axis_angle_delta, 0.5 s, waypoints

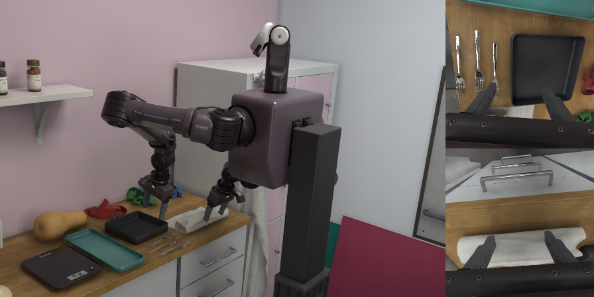R 351 -99 937, 34 0 -94, 0 100 0, 80. L 445 131 992, 21 0 -98, 98 0 21, 76. Base. Camera -764 1255 1708, 60 -75 -27, -77 -64 6

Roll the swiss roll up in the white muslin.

right position: 0.1 0.3 -0.1; rotation: 0.07 -0.63 0.77 0.1
left position: 0.0 0.0 0.0; gripper: 7.5
base: 0.0 0.0 0.0
